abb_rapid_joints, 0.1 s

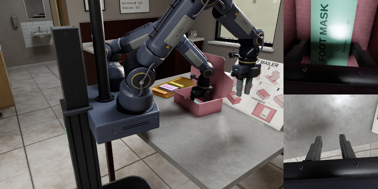R joints 17 29 9 94 -29 58 -84, 482 -321 202, 0 0 -100, 100 0 0, 35. L joints -47 81 -35 73 11 49 116, 501 -21 18, 0 21 -98, 100 -1 -1, 92. Torso joints 578. Base. Camera -245 -912 545, 38 85 -37, 91 -42 -4
T_ROB_R: MoveAbsJ [16.7,28.7,8.6,93.5,-28.7,57.8,-83.8], vmax, fine, tool0;
T_ROB_R: g_MoveTo 35.4;
T_ROB_L: MoveAbsJ [-46.8,81.4,-34.5,72.9,10.8,48.8,115.5], vmax, fine, tool0;
T_ROB_L: g_MoveTo 92.0;
Set_torso [578.2];
Set_base [0.0,0.0,0.0];

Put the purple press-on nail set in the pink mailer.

T_ROB_R: MoveAbsJ [16.7,28.6,8.6,93.6,-28.7,57.8,-83.7], vmax, fine, tool0;
T_ROB_L: MoveAbsJ [-48.3,77.6,-35.3,74.2,10.3,51.4,115.1], vmax, fine, tool0;
Set_base [0.2,0.0,0.0];
